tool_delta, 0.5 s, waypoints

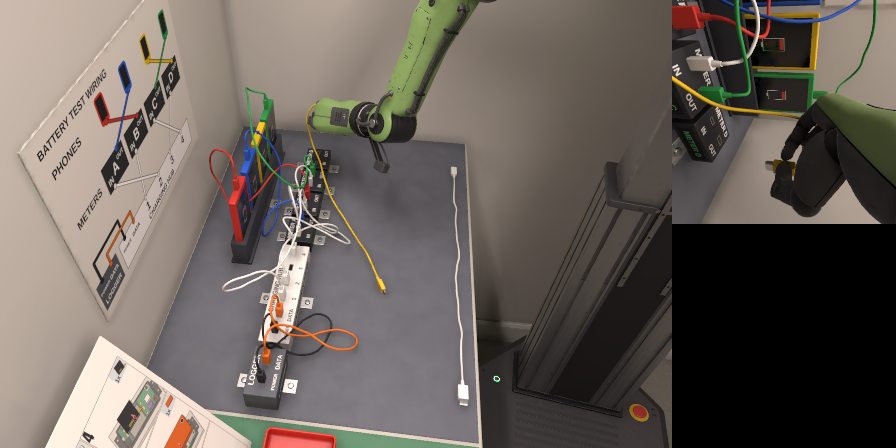R -9 701 960, -1 57 82, -99 -12 7, 0, tips 18 36 107, 19 55 108, 7 45 64, -10 42 56. Base. Camera 824, 0 73 69, 100 0 0

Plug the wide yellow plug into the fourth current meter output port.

R542494530500500500500t501508495i502491495m500500500 B500500500
